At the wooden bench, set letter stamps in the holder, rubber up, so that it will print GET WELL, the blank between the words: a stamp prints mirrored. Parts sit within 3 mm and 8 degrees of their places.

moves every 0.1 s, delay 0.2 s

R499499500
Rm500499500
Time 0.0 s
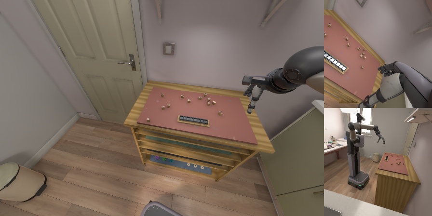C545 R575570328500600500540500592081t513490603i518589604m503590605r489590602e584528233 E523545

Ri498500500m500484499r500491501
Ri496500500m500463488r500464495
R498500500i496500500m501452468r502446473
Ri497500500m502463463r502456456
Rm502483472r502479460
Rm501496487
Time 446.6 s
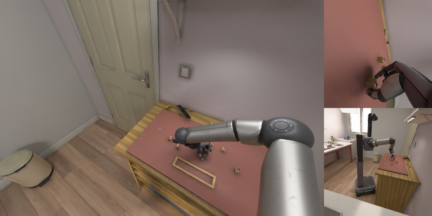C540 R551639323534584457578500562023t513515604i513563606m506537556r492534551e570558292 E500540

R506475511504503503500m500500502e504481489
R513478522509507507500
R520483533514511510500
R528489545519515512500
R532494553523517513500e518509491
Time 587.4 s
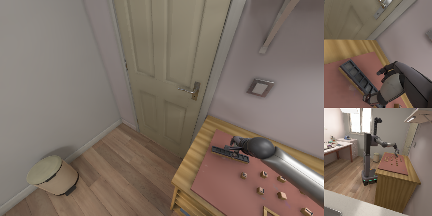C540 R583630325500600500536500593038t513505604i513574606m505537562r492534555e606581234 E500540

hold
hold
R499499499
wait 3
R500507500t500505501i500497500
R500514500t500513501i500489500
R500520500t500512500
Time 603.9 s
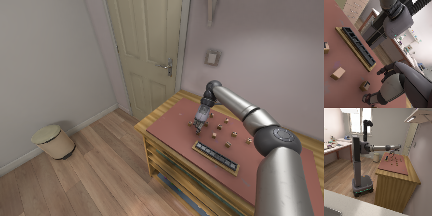C540 R545611344499600500441500420039t513504604i513574605m505536562r492534556e572568294 E500540

hold
hold
R499498499
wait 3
R499506499t500504500i500496500
R499512499t500512500i500488500
R499517499t500512500i500488500
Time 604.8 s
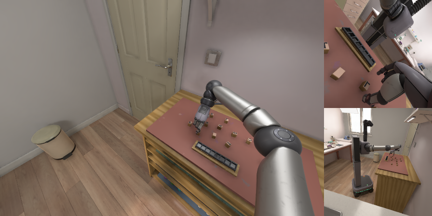C540 R544611344500600500441500420039t513504604i513574605m505536562r492534556e572568294 E500540

R499517499t500511500i500488500
R499514499t500509500i500489500
R499510499t500508500i500495500
R499506499500500499500t500505500i500495500
Rt500502499i500494499m500500499r500500499
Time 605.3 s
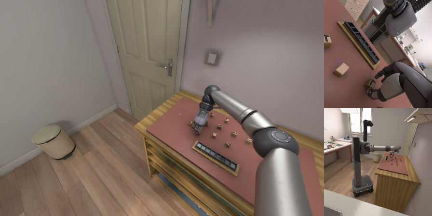C540 R544618344499600500441500420016t513519605i513558606m505536562r492534556e573570294 E500540

Rt500502500i500497500m500501500r500499500
Rt500502499i500497499m500501500
Rt500507499i501494498m500500498r500500498
Rm500500497
hold
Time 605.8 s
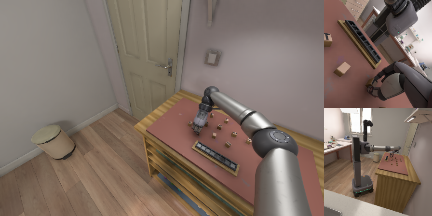C540 R544619344500600500441500420010t513523604i513553605m505537562r492533555e573571294 E500540

Rm500500497r500500498
R499495499t501514496i502487496r500500498
R499488499t503524491i504477490m500500497r500500498
R499480496501500500500t504531486i506471485r500500498
R499472490503501501500m500500497r500500498
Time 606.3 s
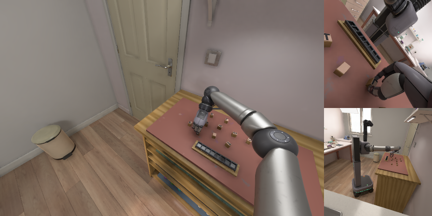C540 R544618344500600500441500420008t513524604i513552605m505537558r492534552e573571294 E500540

R500470479506501502500r500500498
R500472466509501503500t504529487i506473486m500500498r500500498e541490464
R500481455512502504500t503527489i505475488m500500498r500501498e548498456
R500491448514502504500t503525490i505477490m500501498
R499499450514502504500t503522491i504479491r500501499
